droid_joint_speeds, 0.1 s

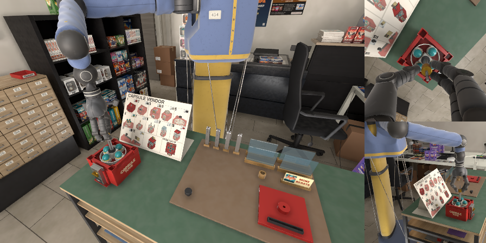R joints 86 70 -103 100 -72 -4 110, 675 -566 216, 3 2 -100, 99 17 3, 23, tips 0 -23 176, 15 22 178, -15 23 179. Torso joints 916. Base. Camera 1244 -208 650, -84 -4 -55, -3 100 -2

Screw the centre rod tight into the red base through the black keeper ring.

[0.45, -0.03, -0.47, 0.01, 0.03, 0.17, -1.72, 0.84, 0.000, 0.000, 0.000, 0.000, 0.000, 0.000, 0.000, 0.000, 0.000, -0.059, 0.000, 0.000, 0.00]
